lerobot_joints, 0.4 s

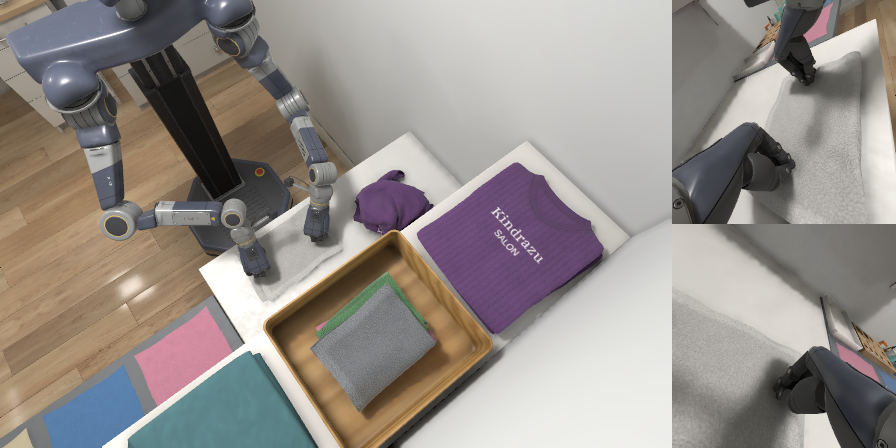R joints 25 46 -89 79 10 -72 77, 532 -66 21, -1 0 -100, 98 -21 -1, 0, tips 14 45 124, 22 51 126, 4 46 125, -12 47 122, -27 49 109. L joints 36 27 -52 77 43 -63 -38, 528 124 19, 1 0 -100, -67 74 0, 0, tips 14 -46 123, 23 -49 125, 4 -47 125, -12 -46 122, -28 -49 110. Torso joints 600. Base. Camera 959 -88 1286, -30 21 -93, 58 81 0
{"right_j1.pos": 24.6, "right_j2.pos": 45.6, "right_j3.pos": -89.0, "right_j4.pos": 79.3, "right_j5.pos": 10.0, "right_j6.pos": -72.0, "right_j7.pos": 76.9, "right_grip.pos": 0, "right_thumb_x.pos": 14.2, "right_thumb_y.pos": 45.2, "right_thumb_z.pos": 123.8, "right_index_x.pos": 22.0, "right_index_y.pos": 50.6, "right_index_z.pos": 125.8, "right_middle_x.pos": 3.7, "right_middle_y.pos": 46.2, "right_middle_z.pos": 125.2, "right_ring_x.pos": -12.4, "right_ring_y.pos": 47.4, "right_ring_z.pos": 122.0, "right_little_x.pos": -27.4, "right_little_y.pos": 48.6, "right_little_z.pos": 109.3, "left_j1.pos": 36.3, "left_j2.pos": 27.3, "left_j3.pos": -52.3, "left_j4.pos": 76.5, "left_j5.pos": 43.1, "left_j6.pos": -63.1, "left_j7.pos": -38.4, "left_grip.pos": 0, "left_thumb_x.pos": 13.9, "left_thumb_y.pos": -46.3, "left_thumb_z.pos": 122.6, "left_index_x.pos": 22.5, "left_index_y.pos": -49.3, "left_index_z.pos": 125.4, "left_middle_x.pos": 4.4, "left_middle_y.pos": -47.4, "left_middle_z.pos": 125.0, "left_ring_x.pos": -12.4, "left_ring_y.pos": -46.4, "left_ring_z.pos": 121.9, "left_little_x.pos": -27.7, "left_little_y.pos": -49.1, "left_little_z.pos": 109.6, "t1.pos": 600.4, "forward.pos": 0.0, "left.pos": 0.0, "turn_left.pos": 0.0}

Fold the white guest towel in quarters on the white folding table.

{"right_j1.pos": 25.7, "right_j2.pos": 45.1, "right_j3.pos": -89.6, "right_j4.pos": 79.8, "right_j5.pos": 9.2, "right_j6.pos": -71.3, "right_j7.pos": 77.1, "right_grip.pos": 0, "right_thumb_x.pos": 17.4, "right_thumb_y.pos": 64.9, "right_thumb_z.pos": 115.3, "right_index_x.pos": 19.8, "right_index_y.pos": 37.9, "right_index_z.pos": 120.7, "right_middle_x.pos": 4.6, "right_middle_y.pos": 40.5, "right_middle_z.pos": 122.1, "right_ring_x.pos": -12.4, "right_ring_y.pos": 47.3, "right_ring_z.pos": 122.0, "right_little_x.pos": -27.3, "right_little_y.pos": 48.5, "right_little_z.pos": 109.3, "left_j1.pos": 36.0, "left_j2.pos": 27.5, "left_j3.pos": -52.3, "left_j4.pos": 75.8, "left_j5.pos": 43.3, "left_j6.pos": -63.0, "left_j7.pos": -38.7, "left_grip.pos": 0, "left_thumb_x.pos": 17.6, "left_thumb_y.pos": -62.5, "left_thumb_z.pos": 115.5, "left_index_x.pos": 19.6, "left_index_y.pos": -36.4, "left_index_z.pos": 120.4, "left_middle_x.pos": 4.8, "left_middle_y.pos": -41.7, "left_middle_z.pos": 122.0, "left_ring_x.pos": -12.5, "left_ring_y.pos": -46.4, "left_ring_z.pos": 121.9, "left_little_x.pos": -27.7, "left_little_y.pos": -49.0, "left_little_z.pos": 109.7, "t1.pos": 600.1, "forward.pos": 0.2, "left.pos": 0.0, "turn_left.pos": 0.0}
